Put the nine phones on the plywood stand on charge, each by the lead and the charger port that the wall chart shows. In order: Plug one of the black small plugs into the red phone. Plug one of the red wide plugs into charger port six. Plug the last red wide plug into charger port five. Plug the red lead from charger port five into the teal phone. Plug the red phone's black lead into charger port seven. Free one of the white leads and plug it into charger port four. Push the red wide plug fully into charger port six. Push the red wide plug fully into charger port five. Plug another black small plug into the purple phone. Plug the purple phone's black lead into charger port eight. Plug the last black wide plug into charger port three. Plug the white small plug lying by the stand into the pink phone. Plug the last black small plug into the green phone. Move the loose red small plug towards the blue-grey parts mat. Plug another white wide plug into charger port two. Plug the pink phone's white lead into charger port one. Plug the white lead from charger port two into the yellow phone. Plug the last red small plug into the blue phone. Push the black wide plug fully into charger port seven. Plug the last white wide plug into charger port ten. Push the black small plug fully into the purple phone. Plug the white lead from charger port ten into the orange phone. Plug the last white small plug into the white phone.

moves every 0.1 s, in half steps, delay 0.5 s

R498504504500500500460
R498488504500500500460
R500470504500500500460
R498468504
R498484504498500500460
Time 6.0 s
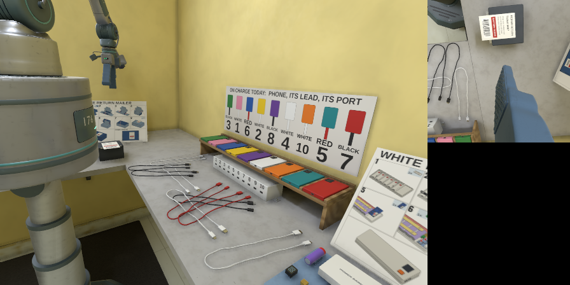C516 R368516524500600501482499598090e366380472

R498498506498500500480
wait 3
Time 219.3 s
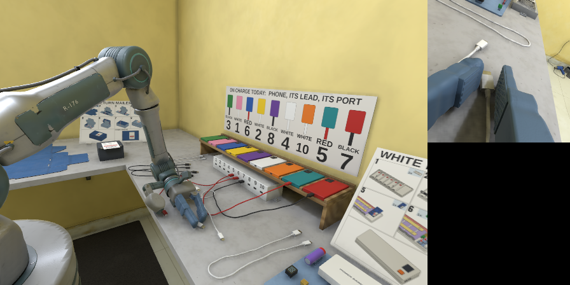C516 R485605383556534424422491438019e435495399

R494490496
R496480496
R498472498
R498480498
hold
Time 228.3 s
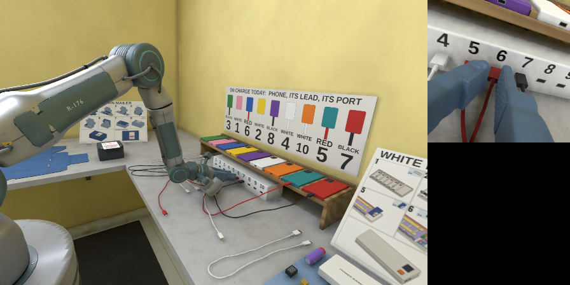C516 R520599455586529542545496411013e444494393

hold
R500496498500498500500
R502496496500492500500
R504496496500488500500
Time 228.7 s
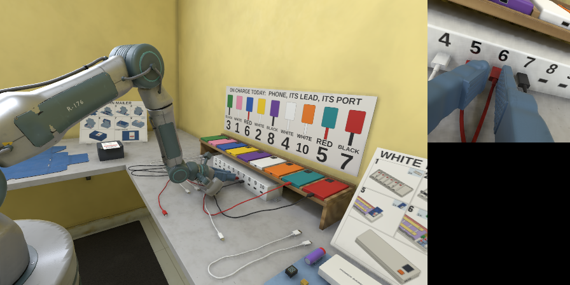C516 R519600455586529542545495411009e444494394

R504496496500486500500
R504496500500488500500
R508496502
R510498504
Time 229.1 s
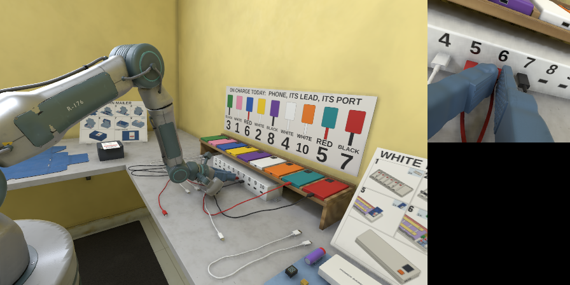C516 R520600455585529543546495411004e444494393

R512498507
R512496507
hold
hold
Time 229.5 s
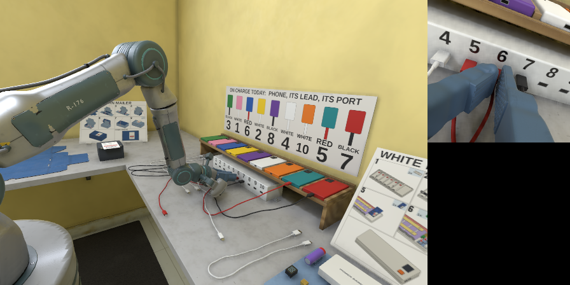C516 R520599454581530550553495416003e447493391

R514496511502500498500
R517496513
hold
hold
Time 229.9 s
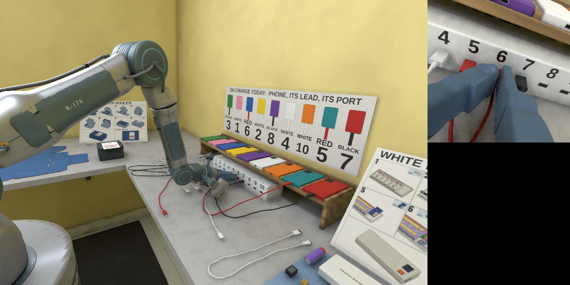C516 R521600454581530550554495416003e448493391

R508496506
R500496500502500498509
hold
R500496500
hold
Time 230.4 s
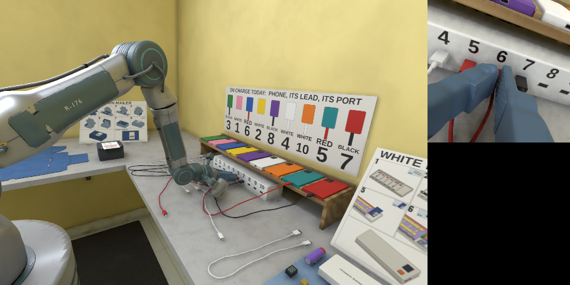C516 R521600455581530550554495416003e448494391

hold
R500494496
R498492494
R494482492
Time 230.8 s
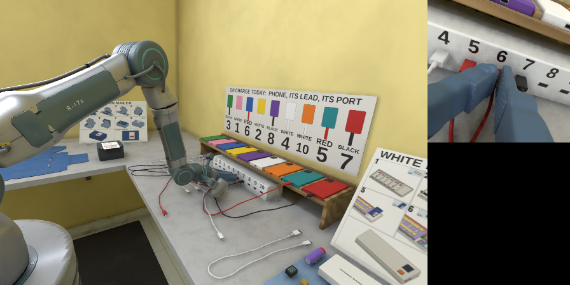C516 R521600454581530550553495416008e447493391

R488474489500500500516
R483472483
R481480479
R489488485
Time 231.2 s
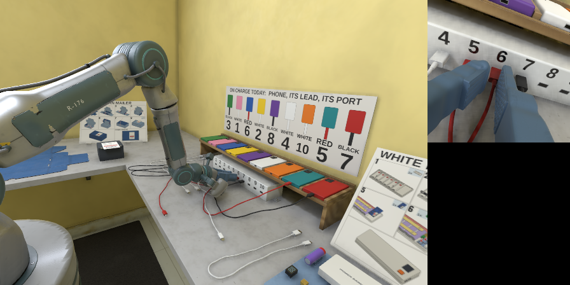C516 R521599454581530550553495416012e447493391

hold
hold
hold
hold
